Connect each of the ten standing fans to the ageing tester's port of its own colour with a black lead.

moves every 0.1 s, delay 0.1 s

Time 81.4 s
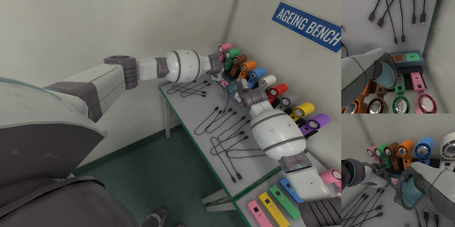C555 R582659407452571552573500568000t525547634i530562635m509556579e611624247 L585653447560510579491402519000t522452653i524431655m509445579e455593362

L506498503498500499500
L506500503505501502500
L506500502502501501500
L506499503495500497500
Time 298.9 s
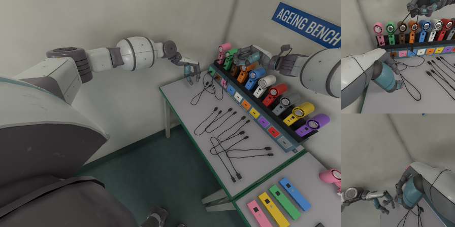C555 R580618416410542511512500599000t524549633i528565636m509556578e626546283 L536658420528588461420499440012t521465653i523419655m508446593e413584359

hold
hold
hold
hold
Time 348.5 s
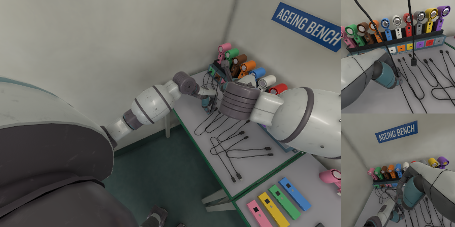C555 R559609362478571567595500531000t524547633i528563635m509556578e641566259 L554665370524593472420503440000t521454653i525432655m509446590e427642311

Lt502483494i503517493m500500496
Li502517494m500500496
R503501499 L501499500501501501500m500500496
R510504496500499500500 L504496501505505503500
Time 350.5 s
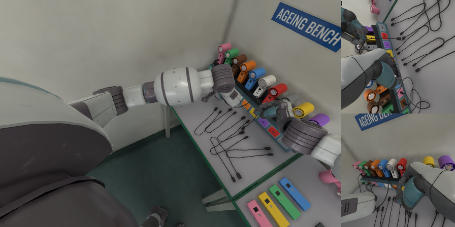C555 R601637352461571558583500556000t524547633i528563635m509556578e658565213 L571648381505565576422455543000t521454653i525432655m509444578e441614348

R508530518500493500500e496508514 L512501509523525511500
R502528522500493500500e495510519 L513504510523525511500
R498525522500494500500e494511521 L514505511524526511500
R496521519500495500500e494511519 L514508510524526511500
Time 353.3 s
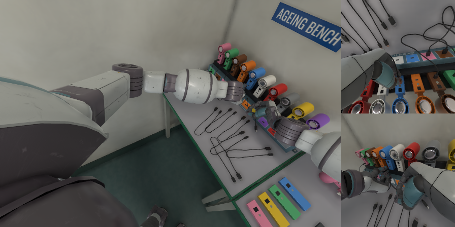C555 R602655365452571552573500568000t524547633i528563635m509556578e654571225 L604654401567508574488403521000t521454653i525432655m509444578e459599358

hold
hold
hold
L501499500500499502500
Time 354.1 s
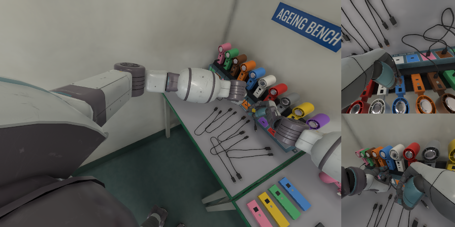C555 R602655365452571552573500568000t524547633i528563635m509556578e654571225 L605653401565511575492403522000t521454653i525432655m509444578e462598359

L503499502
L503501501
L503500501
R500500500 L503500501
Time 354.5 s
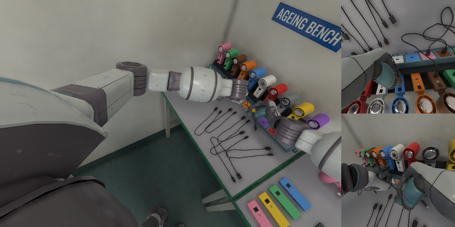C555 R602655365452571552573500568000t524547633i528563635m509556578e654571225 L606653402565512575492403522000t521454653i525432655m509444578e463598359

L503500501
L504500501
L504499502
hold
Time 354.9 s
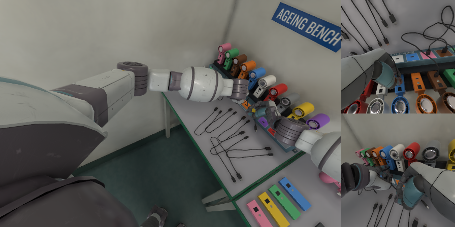C555 R602655365452571552573500568000t524547633i528563635m509556578e654571225 L607653402565512575492403522000t521454653i525432655m509444578e464598359

hold
L503500501
hold
Lt502480493i504521492
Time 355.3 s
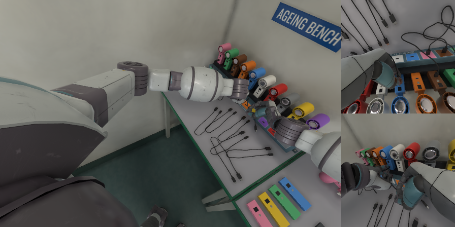C555 R602655365452571552573500568000t524547633i528563635m509556578e654571225 L607653402565512575492403522000t521454653i525432655m509444578e464598359

L503500501502500501500t503475490i505526489
L503500502504500502500t503474490i504527488
L503500502499500499500
L504499502494500497500
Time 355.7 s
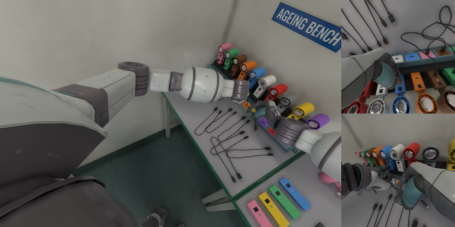C555 R602655365452571552573500568000t524547633i528563635m509556578e654571225 L607653402565511576493402520000t521453653i525433655m509444578e465598359

L504500502498500499500
L504500502505500502500
L504500501502500501500
L504499502495500497500
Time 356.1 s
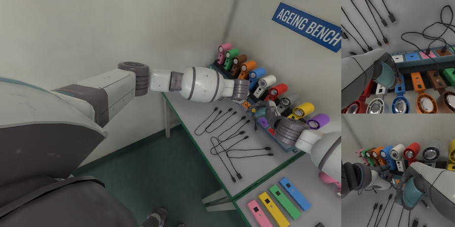C555 R602655365452571552573500568000t524547633i528563635m509556578e654571225 L608653402564511576493402521000t520453653i525433655m509444578e465598359

L504499503498500499500
L504501502505501502500
L505500501502501501500
L505500502495500498500
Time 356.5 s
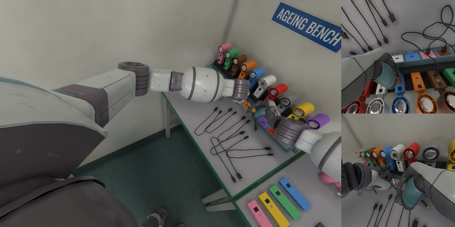C555 R602655365452571552573500568000t524547633i528563635m509556578e654571225 L608654402565511575493402521000t521453653i525433655m509444578e465598359

L504499503499500499500
L504500503506500502500
L504501502504501502500
L504499502499500500500
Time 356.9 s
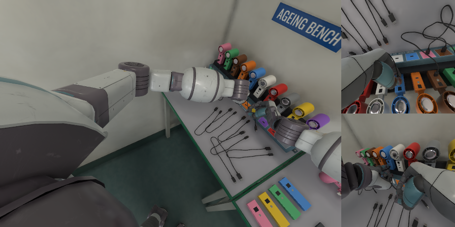C555 R602655365452571552573500568000t524547633i528563635m509556578e654571225 L608654402565511576493402519000t521453653i525433655m509444578e466598359

L504499502497500499500
hold
hold
L504500502503501501500t504470488i506530486
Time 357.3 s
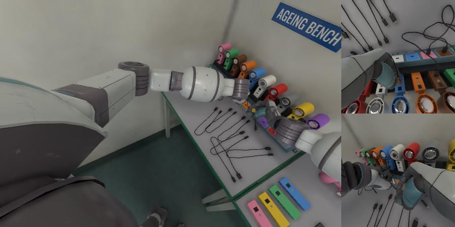C555 R602655365452571552573500568000t524547633i528563635m509556578e654571225 L608653402564512576492403522000t521453653i525433655m509444578e466598359

L504501503505501502500t505467486i507533484
L504500503499500499500t505467485i507533483
L504500503492500496500
L504500503497500499500
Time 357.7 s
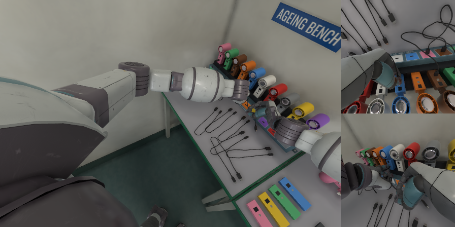C555 R602655365452571552573500568000t524547633i528563635m509556578e654571225 L608654403565513575491403524000t520453653i525433655m509444578e465598359

L504501503506500503500
L505501502502500501500
L504500502494500497500
L504499503498500499500
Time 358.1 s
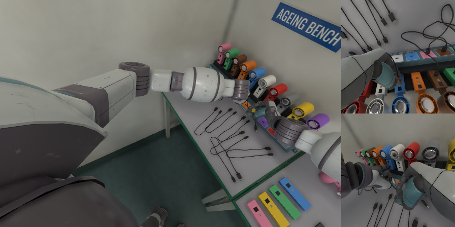C555 R602655365452571552573500568000t524547633i528563635m509556578e654571225 L608654403565513575491403524000t520453653i525434655m509444578e465598359

L504501503506500503500
L504501502502501501500
L504500502494500497500
L504500502498500499500
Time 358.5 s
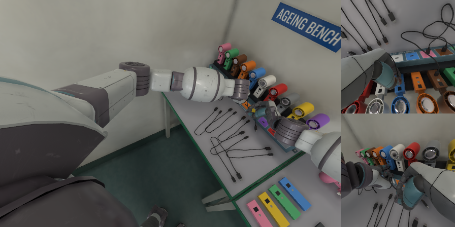C555 R602655365452571552573500568000t524547633i528563635m509556578e654571225 L608654403565512575492403522000t520453653i525434655m509444578e466598359

L504501502506500503500
L504500502502500501500
L504499503494500497500
L504500503498500499500
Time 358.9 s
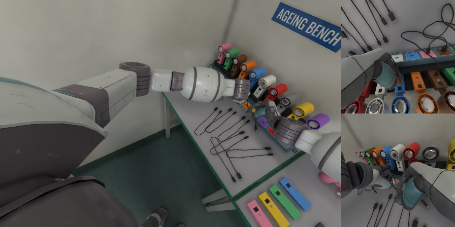C555 R602655365452571552573500568000t524547633i528563635m509556578e654571225 L608654403564512576492403522000t520453653i525434655m509444578e466598359

L504501503506501503500
L505501502502501501500
L505500503495500497500
L505500503498500499500
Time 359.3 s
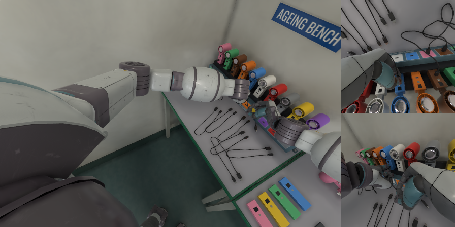C555 R602655365452571552573500568000t524547633i528563635m509556578e654571225 L609654403565512575491403524000t520453653i525434655m509444578e466598359

L505501503506500503500
L506500503502500501500
L506500503494500497500
L506500503498500499500
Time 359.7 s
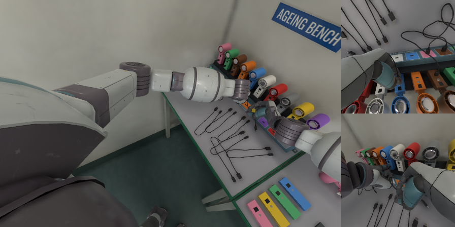C555 R602655365452571552573500568000t524547633i528563635m509556578e654571225 L609654403565513575491403524000t520453653i525434655m509444578e466598359

L506501504506501503500
L506500503502501501500
L506499504494500497500
L506500504498500499500
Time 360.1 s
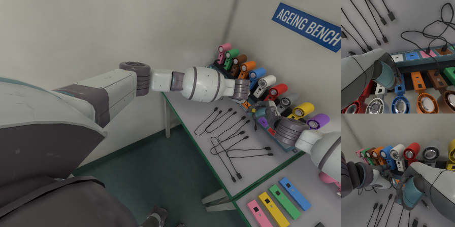C555 R602655365452571552573500568000t524547633i528563635m509556578e654571225 L609654403565513575491403524000t520453653i525434655m509444578e466598359

L506501504507500503500
L507501503505500503500
L507500503498500499500
hold
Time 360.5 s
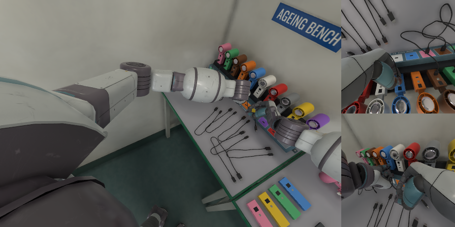C555 R602655365452571552573500568000t524547633i528563635m509556578e654571225 L609654403564511576493402521000t521453653i525434655m509444578e467598359

L506500504
hold
hold
L504500503
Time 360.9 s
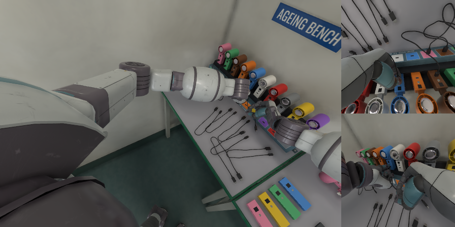C555 R602655365452571552573500568000t524547633i528563635m509556578e655571225 L609654403564512576492403522000t520453653i525434655m509444578e467598359

L502500502
L501500501
L499500500
L498500499
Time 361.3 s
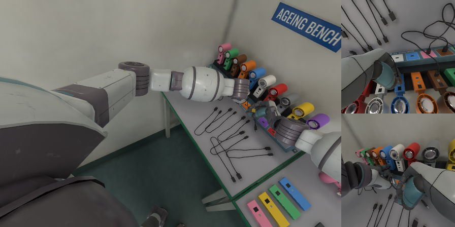C555 R602655365452571552573500568000t524547633i528563635m509556578e654571225 L608654403565512575492403522000t520453653i525433655m509444578e465598359

L497500499
hold
hold
hold
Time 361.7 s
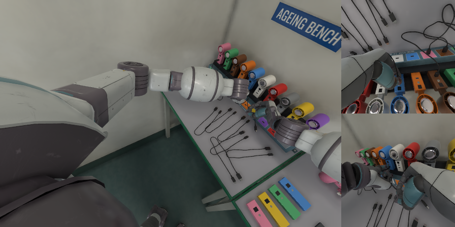C555 R602656365452571552573500568000t524547633i528563635m509556578e654571225 L607654402565512575492403522000t520453653i525433655m509444578e464598359

L500500500t505471489i506529487
L501500500t504473490i505527488
L501500500t503482493i503518492m500500503
Lt502498498i500500498m500501507
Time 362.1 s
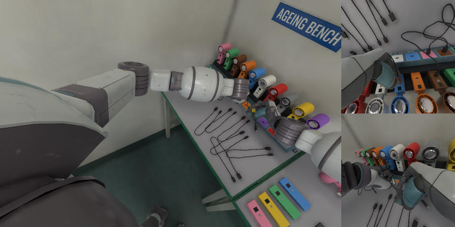C555 R602656365452571552573500568000t524547633i528563635m509556578e654571225 L608654403565512575492403522000t520454653i525433655m509445579e465598359

Lt502509500i499488499m500501513
Lt501511501i498487500
Lt501511501i498487501m500501505
Lt500505500i499495500m500500502
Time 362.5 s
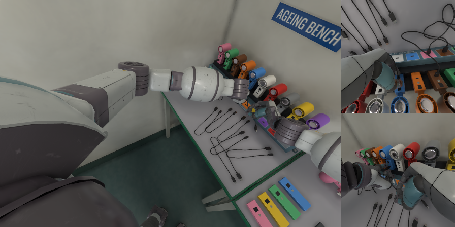C555 R602656365452571552573500568000t524547633i528563635m509556578e654571225 L608654403565512575492403522011t521464653i523420655m509446591e465598359

Lt500501500i500499500
L499500499t500499500
L495496491
L488491483
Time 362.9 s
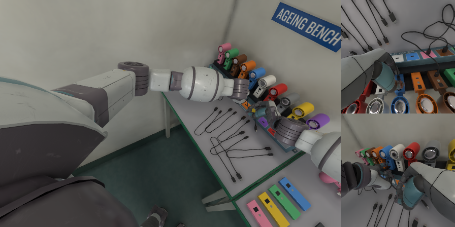C556 R602656365452571552573500568000t524547633i528563635m509556578e654571225 L607653401565512575492403522012t521465653i523419655m509446592e464598359

L480481475
L473474474499499499500
L470472479493492497500
L470477486485484494500
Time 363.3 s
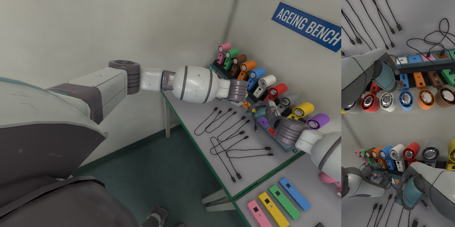C555 R602655365452571552573500568000t524547633i528563635m509556578e654571225 L597644392562513577490404525012t521465653i523419655m509446592e454597360

L475485492480478491500
R500500500 L480493497477474490500
R496496501502502501500 L483499499476473490500
R490491503503505502500 L485499501476473490500
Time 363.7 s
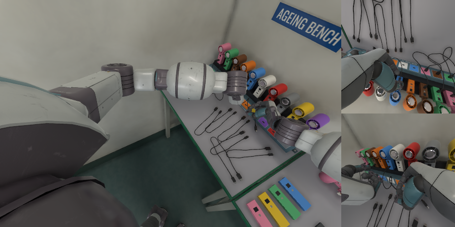C555 R601655365452570553574500568000t524547633i528563635m509556578e654572224 L587641390537533587466418545012t521465653i523419655m509446592e450600358

R483486505505507503500 L485501502476474490500
R479481506506509503500e494517502 L485501503476474490500
R475479507508510504500e492520505 L485502504477473490500
R473476508509511504500 L486502504477473490500
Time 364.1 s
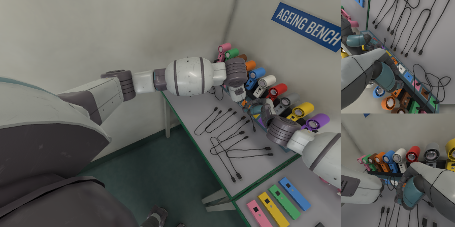C555 R594647368456564563581498558000t524547633i528563635m509556578e652578225 L579643390512558581437442551012t521465653i523419655m509446592e450605355

R471477508509512505500e484536506 L486503505477474490500
R471476509509513505500e478547503 L485503506476474490500
R471477508509512505500e474550504 L485505506476474490500
R472477508509512505500e473547507 L485505506477474490500
